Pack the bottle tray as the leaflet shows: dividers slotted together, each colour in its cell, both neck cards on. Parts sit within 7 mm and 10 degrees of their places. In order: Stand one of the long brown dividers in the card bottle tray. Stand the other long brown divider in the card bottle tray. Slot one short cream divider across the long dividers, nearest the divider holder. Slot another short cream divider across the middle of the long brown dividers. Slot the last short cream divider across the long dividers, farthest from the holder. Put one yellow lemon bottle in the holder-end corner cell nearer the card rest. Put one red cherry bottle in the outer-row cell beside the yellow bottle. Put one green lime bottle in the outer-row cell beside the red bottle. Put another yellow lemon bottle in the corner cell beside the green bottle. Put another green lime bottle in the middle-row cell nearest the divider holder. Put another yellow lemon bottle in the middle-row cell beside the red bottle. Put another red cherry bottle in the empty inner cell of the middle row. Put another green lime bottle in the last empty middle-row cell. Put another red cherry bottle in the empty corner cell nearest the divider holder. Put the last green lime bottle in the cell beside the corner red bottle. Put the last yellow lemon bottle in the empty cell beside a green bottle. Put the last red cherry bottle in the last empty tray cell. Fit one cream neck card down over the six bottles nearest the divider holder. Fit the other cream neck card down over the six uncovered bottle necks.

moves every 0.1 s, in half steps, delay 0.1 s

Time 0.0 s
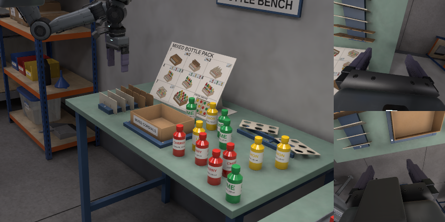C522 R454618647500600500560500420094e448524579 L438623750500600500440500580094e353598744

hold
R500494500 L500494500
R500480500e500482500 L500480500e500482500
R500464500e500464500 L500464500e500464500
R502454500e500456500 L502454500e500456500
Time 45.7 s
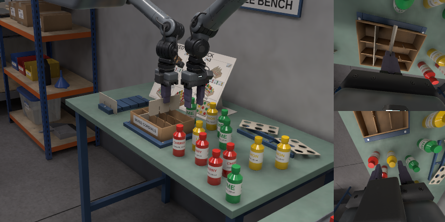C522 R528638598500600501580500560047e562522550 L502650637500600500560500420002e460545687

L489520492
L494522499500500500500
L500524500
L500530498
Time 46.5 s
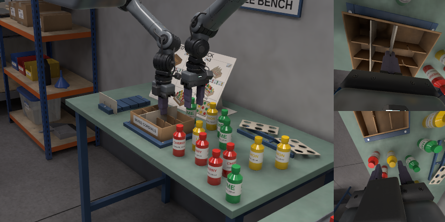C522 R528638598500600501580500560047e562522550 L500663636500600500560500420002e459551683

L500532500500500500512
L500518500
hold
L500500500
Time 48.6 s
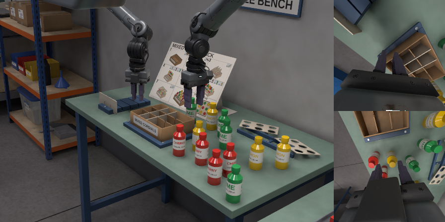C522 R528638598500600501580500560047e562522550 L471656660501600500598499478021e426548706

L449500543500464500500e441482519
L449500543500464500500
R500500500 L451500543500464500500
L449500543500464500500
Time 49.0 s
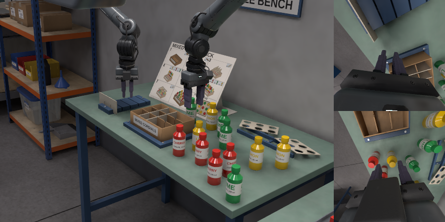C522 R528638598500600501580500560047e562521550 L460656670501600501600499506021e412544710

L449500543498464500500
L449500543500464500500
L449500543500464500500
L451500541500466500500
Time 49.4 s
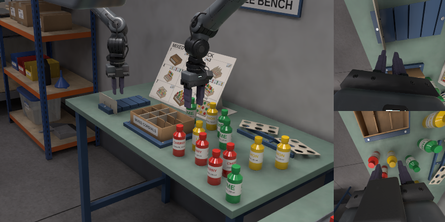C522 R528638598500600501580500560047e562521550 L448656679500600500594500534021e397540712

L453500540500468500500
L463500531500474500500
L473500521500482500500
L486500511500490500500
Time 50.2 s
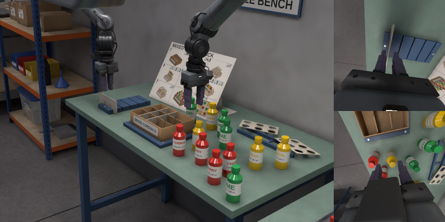C522 R528638598500600501580500560047e562521550 L437656690500600500580500560021e385535711

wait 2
L498526500
L498550502e523524496
L500556500
L502546500500500500479
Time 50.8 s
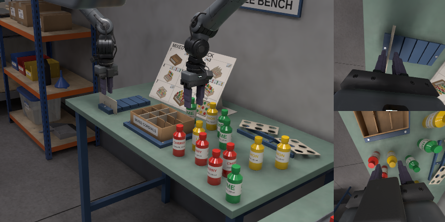C522 R528638598500600501580500560047e562522550 L436661690500600500580500560021e387538711

L498528500
L500512500
hold
hold
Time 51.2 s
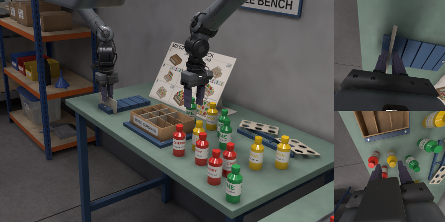C522 R528638598500600501580500560047e562521550 L436668690500600500580500560014e390542710

hold
hold
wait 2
L500472500
L500442500
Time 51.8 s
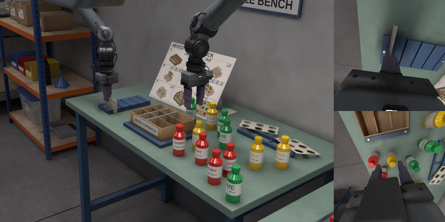C522 R528638598500600501580500560047e562522550 L436668690500600500580500560002e390542710

L500418502
L502408498500502500500
L515422487500510500500
L534446472500520500500
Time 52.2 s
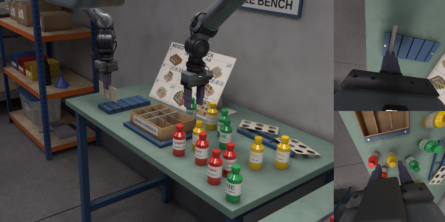C522 R528638598500600501580500560047e562522550 L436651690500600500580499560002e383533712

L551474459500528502500e553508510
L558496452500534502500
L561504449500536500500
L561506449500536500500
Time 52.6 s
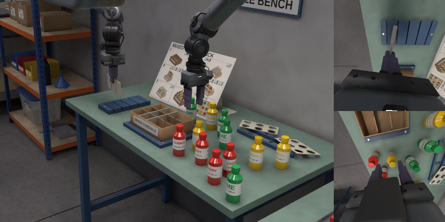C522 R528638598500600501580500560047e562521550 L446644682500600500591500542002e392534713

L561504451500536500500
L561504451500536500500
L559504448500536500500
L561506449500536500500e583518484
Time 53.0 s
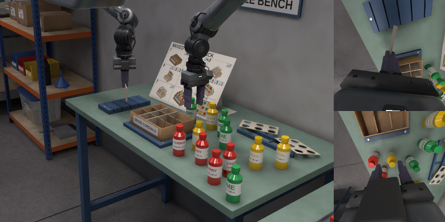C522 R528638598500600501580500560047e562521550 L460645670500600500599500515002e409540712

L561504451500536500500e582514479
L561504451500536500500e576514474
L559504450500536500500e575512470
L559504450500536500500
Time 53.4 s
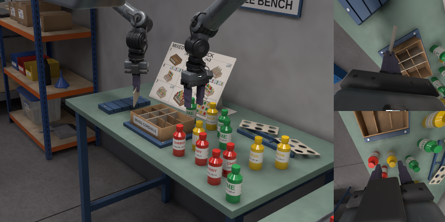C522 R528638598500600501580500560047e562521550 L472646660500600500600500490002e427544707

L561504451500536500500
L561504451500536500500
L561504449500536500500
L561504451500536500500
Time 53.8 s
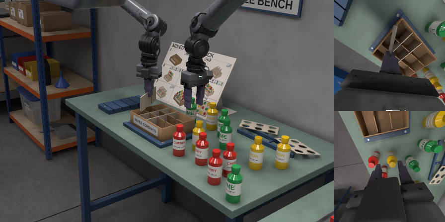C522 R528638598500600501580500560047e562521550 L487647648500600500591500459002e443547699

L559504450500536500500
L559504450500536498500
L559504450500534500500
L556504454500532500500
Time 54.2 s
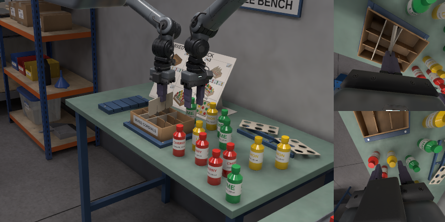C522 R528638598500600501580500560047e562521550 L500649637500600500576500435002e457547687

L544502464498526500500
L529502475500518500500
L517500487500510498500
L507500493
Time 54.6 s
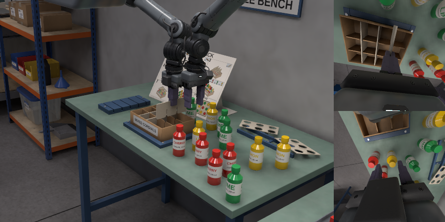C522 R528638598500600501580500560047e562521550 L510649629500600500562500421002e466547677

L502500500500502500500
hold
hold
hold
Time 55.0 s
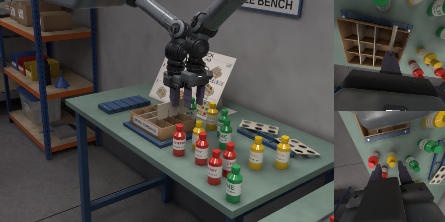C522 R528638598500600501580500560047e562521550 L511649628500600500560500420002e467547676

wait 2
L491508492
L482516486
L484518489
L489520494
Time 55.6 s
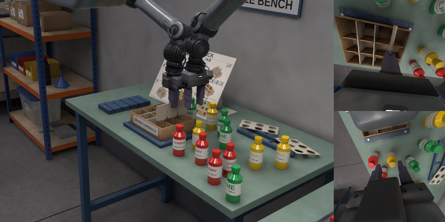C522 R528638598500600501580500560047e562521550 L510650627500600500560500420002e466548676

L495522497
L498524498e504506491
L500530500
L502534500
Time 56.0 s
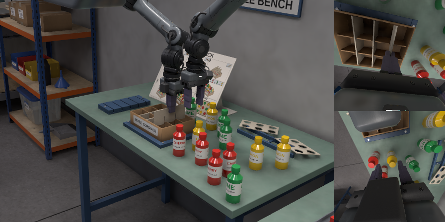C522 R528638598500600501580500560047e562522550 L508655625500600500560500420002e466550674

L500536500
L500536500
L500536500
L500532500500500500512
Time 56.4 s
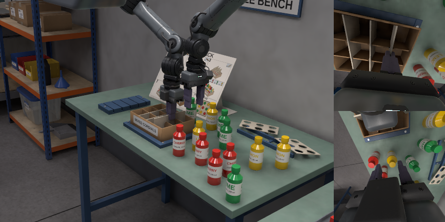C522 R528638598500600501580500560047e562522550 L508664625500600500560500420002e466554671

L500518500
L500506500
hold
hold
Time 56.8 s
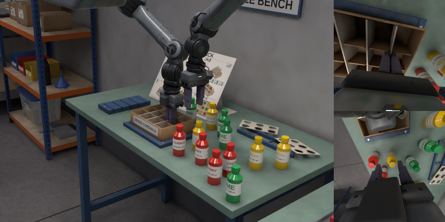C522 R528638598500600501580500560047e562522550 L508668625500600500560500420013e466556669

hold
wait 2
L500474500
L500444500
L500422502
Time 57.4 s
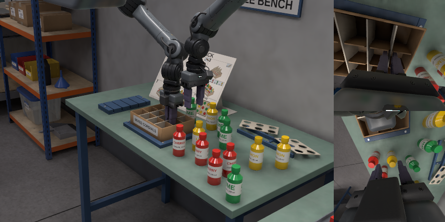C522 R528638598500600501580500560047e562522550 L508666625500600500560500420014e466555670

L496412501498498498500
L487426506495494493500
R501500504500500500497 L475450511493492484500
R510502522 L465476513490490478500
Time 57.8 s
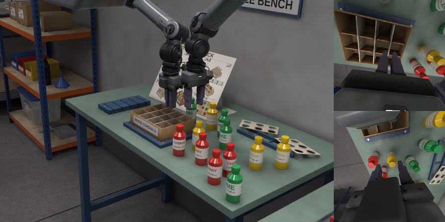C522 R528638598500600501580500560047e562522550 L507649626503600499562497421014e464547680

R520502543 L460492517487486475500
R532504563 L458498518485486473500
R542508578 L456498518485486471500e400502564
R544510586 L456498518485486471500
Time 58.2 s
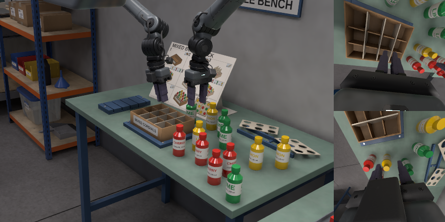C522 R532638606500600501580500560044e561522556 L498645629523597491566478428014e447548696

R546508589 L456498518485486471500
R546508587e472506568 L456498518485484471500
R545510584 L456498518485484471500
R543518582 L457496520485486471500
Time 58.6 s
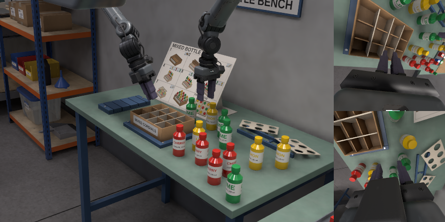C522 R541640623500600500580500560044e555524569 L490644633542590485567458438014e423548706

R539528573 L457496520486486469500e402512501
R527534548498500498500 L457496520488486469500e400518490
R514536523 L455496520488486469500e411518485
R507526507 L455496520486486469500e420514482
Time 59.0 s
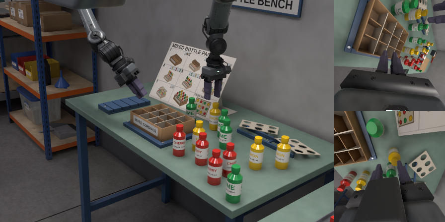C522 R550646641500600500580500560044e546530583 L479643638565574482561436453014e401550707

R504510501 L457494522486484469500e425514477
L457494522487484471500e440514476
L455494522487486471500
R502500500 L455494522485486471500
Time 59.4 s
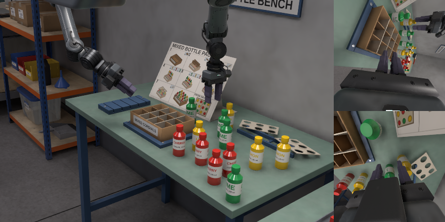C522 R551649642500600500580500560044e543533585 L469642643581556484549419467014e385553702

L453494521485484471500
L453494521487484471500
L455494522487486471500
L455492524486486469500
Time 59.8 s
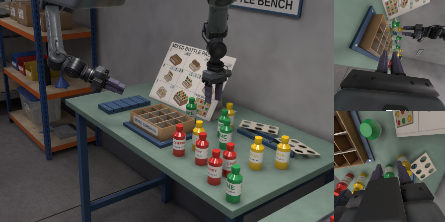C522 R551649642500600500580500560044e543533585 L458640648593535489533407481014e378557697

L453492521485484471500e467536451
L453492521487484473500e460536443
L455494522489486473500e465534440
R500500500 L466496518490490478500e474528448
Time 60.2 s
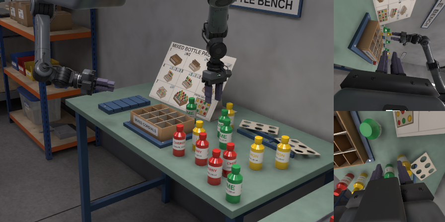C522 R551649642500600500580500560044e543533585 L448639653599512498512401494014e371564687

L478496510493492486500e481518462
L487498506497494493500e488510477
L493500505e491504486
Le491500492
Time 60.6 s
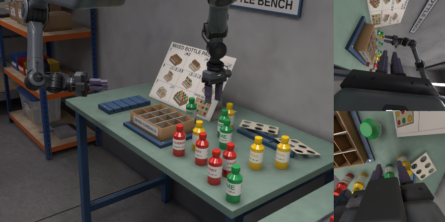C522 R551649642501600500580500560044e543533585 L442638655600501503501400500014e366569678

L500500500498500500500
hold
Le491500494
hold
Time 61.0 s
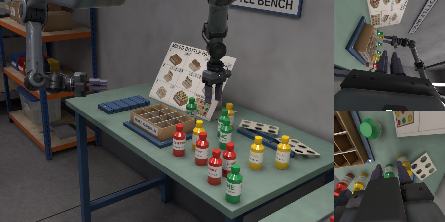C522 R551649642500600500580500560044e543533585 L441638655600500503500400500014e365568677

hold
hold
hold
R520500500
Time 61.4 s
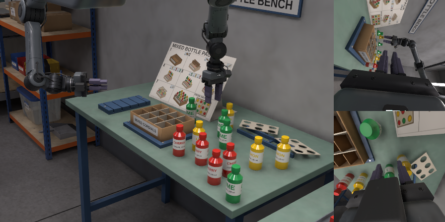C522 R551649642501600500580500560044e543533585 L441638655600500503500400500014e364568676

R541500498
R558500497
R564500498
R555500499
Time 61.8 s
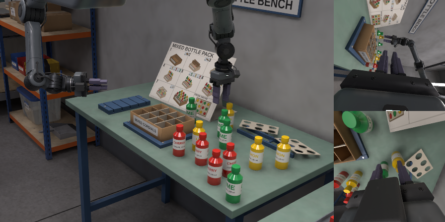C522 R561649642500600500580500560044e543534586 L441638655600500503500400500014e364568676

R539500498502500500500
R521500498
R509500498 L500500500
R502500500
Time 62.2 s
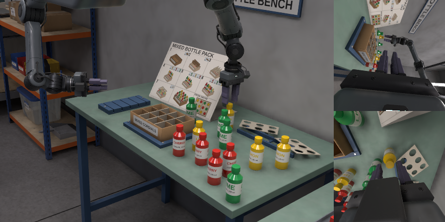C522 R569649641500600501580500560044e541535587 L441638655600500503500400500014e364568676

hold
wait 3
R500504500
R500508500
R500510500
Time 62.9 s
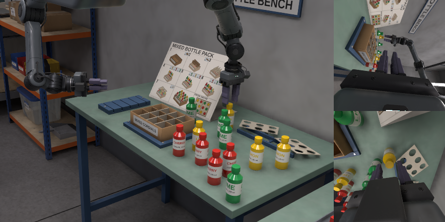C522 R569650641500600501580500560044e540536587 L441638656600500503500400500014e364568676

R502510500
R502510500
R500510500
R498510500
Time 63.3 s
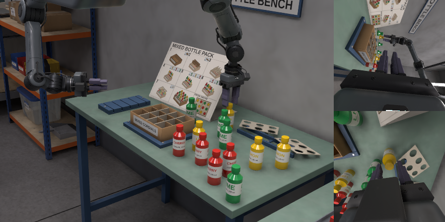C522 R569652641500600500580500560044e539538588 L441638656600500503500400500014e364568676

R500510500
R502510500498498500475
R500508500
R498504500500500500500
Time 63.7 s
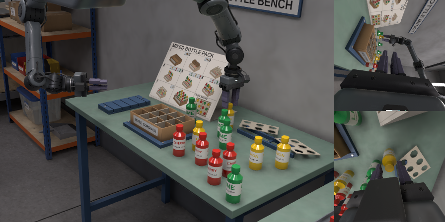C522 R569654641500600500580500561044e536541590 L441638655600500503500400500014e364568676

hold
hold
R500500502
hold
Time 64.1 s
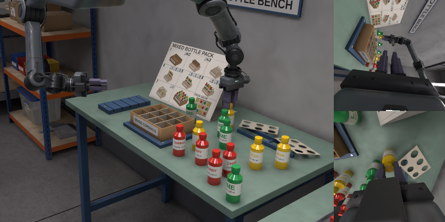C522 R569655641500600500580500561027e535541590 L441638655600500503500400500014e364568676

hold
hold
R500474500500500500490
R500442500
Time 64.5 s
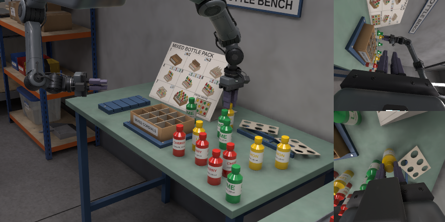C522 R569655641500600500580500561025e535541590 L441638656600500503500400500014e364568676

R504414501
R495402503
R478400506
R459406510
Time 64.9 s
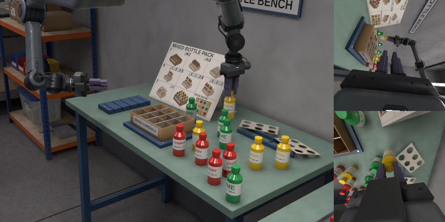C522 R568638641501600500580500561025e547527583 L441638655600500503500400500014e364568676

R436426516
R416448522
R406472524
R401488525
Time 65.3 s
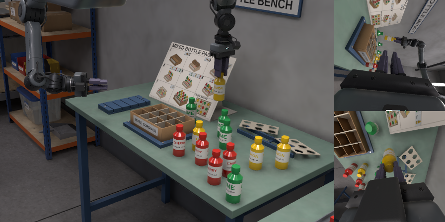C522 R555621645500600500580500561025e551516580 L441638655600500503500400500014e364568676

R397498527
R397500527
R399500527
R399500527
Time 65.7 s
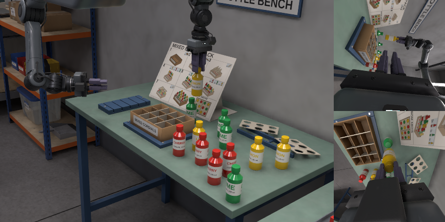C522 R532620651500600500580500561025e546518587 L441638656600500503500400500014e364568676

R399500527e459506545
R401502527e454506546
R407516525e451518541
R418532521e450528535
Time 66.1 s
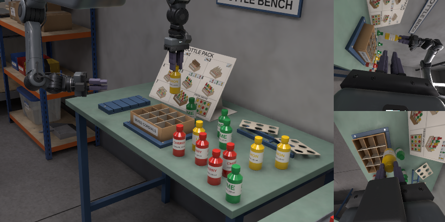C522 R510620657500600500580500561025e537520597 L441638656600500503500400500014e364568676

R449542512
R478542506
R496526501
R500510500
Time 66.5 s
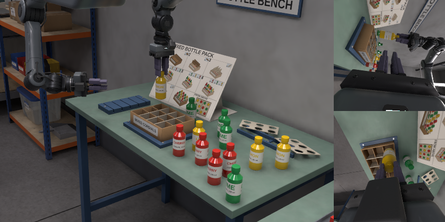C522 R498629660500600499580500561025e528526602 L441638656600500503500400500014e364568676

hold
R500500500
hold
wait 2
R502516500
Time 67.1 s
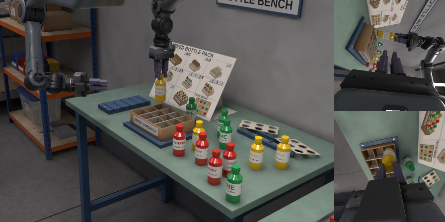C522 R498630660500600500580500561025e528527602 L441638655600500503500400500014e364568676

R502534498
R500540498
R502540498
R500544500
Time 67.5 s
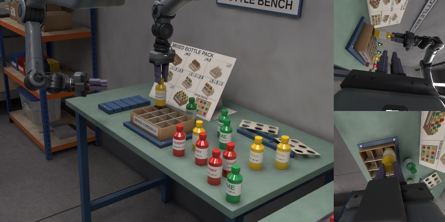C522 R498636659500600499580500561025e526531602 L441638655600500503500400500014e364568676

R500550500
R500550502502502500500
R500544500e485536495
R500536500500500500500e483532495
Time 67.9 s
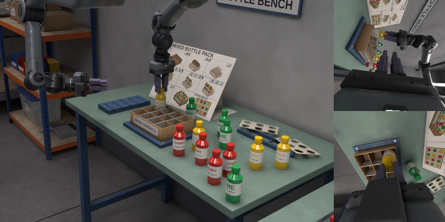C522 R498647660500600500580500560025e522538602 L441638656600500503500400500014e364568676

R500530500500500500515
R500516502
hold
hold
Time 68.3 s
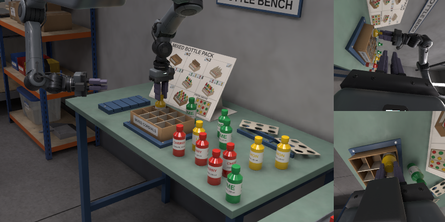C522 R498654660500600500580500560025e518543602 L441638656600500503500400500014e364568676

hold
hold
hold
hold
R500474498
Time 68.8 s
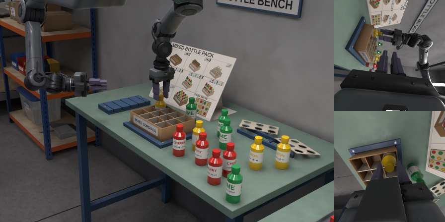C522 R498654660500600500580500560040e519543602 L441638656600500503500400500014e364568676

R501446494
R509434475
R512440449500500500504
R517466422e573476451
